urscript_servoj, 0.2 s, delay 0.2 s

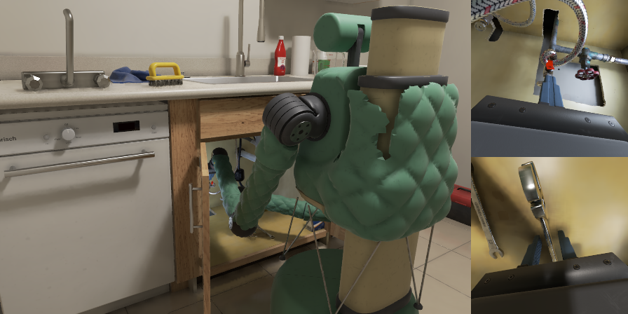R joints 18 4 -39 84 16 -99 27, 650 36 14, -7 -2 -100, -20 98 -1, 34. L joints 26 0 -16 87 -2 -75 12, 927 83 241, 62 -3 -79, 8 100 2, 0. Torso joints 284. Base. Camera -735 932 906, 82 -50 -28, -52 -85 1
servoj([0.3094, 0.0747, -0.6770, 1.4658, 0.2709, -1.7295, 0.4700]) # right
rq_move(177) # right
servoj([0.4563, -0.0070, -0.2837, 1.5267, -0.0392, -1.3131, 0.2112]) # left
rq_move(255) # left
set_torso([0.284])
set_base([0.000, 0.000, 0.0000])

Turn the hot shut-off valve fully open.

servoj([0.4624, -0.0124, -0.2905, 1.4970, -0.0323, -1.2905, 0.2030]) # left
set_base([0.000, 0.000, 0.0003])
